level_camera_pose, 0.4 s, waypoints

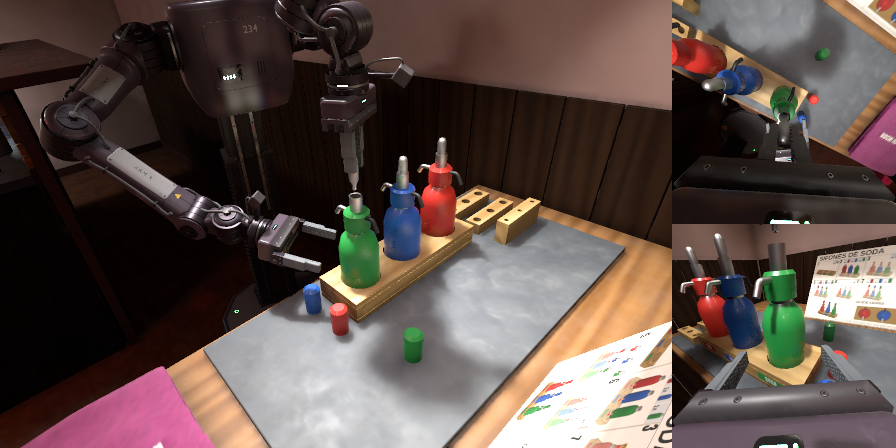R -66 463 645, 94 21 -26, -26 0 -97, 104. L 8 268 622, 0 100 0, -45 0 -89, 17. Base. Camera 585, -4 53 85, 100 8 0
R484616411594521474474500403104 L502567406500600500455500411017 B500500500

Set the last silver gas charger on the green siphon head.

L502570406500600500455500411011
